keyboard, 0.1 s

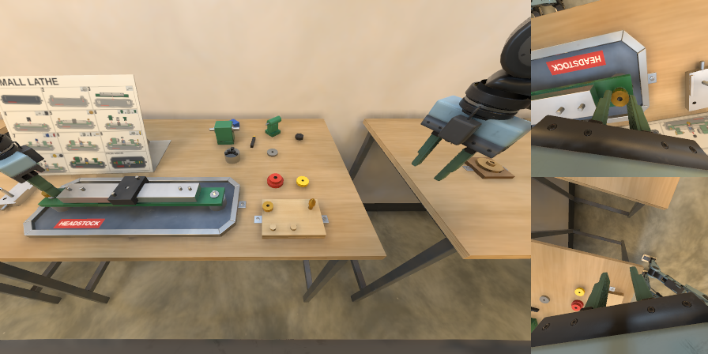R 337 251 268, -1 100 1, 46 1 -89, 37. L -578 370 307, 1 100 2, -92 0 40, 28. Base. Head 0 46. Camera 441, 0 72 69, 100 0 0

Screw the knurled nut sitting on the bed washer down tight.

L> d1 e12 x28
